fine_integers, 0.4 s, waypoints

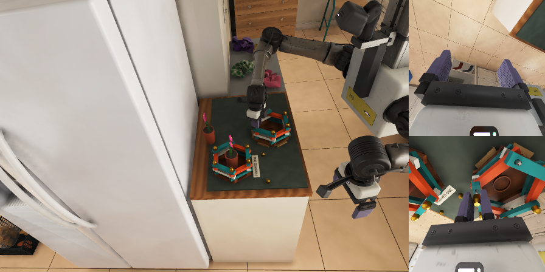R 527 -90 136, 0 0 -100, -66 -75 0, 17. L 429 475 347, 0 0 -100, 0 -100 0, 94. Base. Camera 778 807 1036, 1 -70 -71, -98 15 -15
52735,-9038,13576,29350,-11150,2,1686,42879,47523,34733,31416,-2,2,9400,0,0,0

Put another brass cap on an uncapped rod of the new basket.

52766,-9029,12977,29387,-11054,-26,0,42887,47512,34733,31415,-1,2,9400,0,-32,-2
